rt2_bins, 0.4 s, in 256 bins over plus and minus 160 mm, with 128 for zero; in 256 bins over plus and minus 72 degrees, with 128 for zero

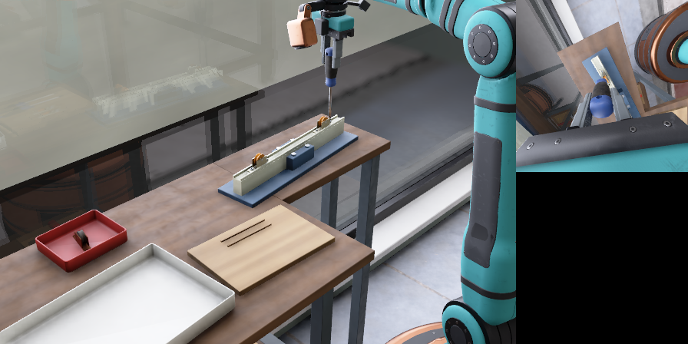R 676 -109 231, -1 0 -100, -100 6 1, 31. Camera -470 968 817, 70 -51 -50, -60 -80 -1

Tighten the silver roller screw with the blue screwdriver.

0 129 126 128 128 128 45 205
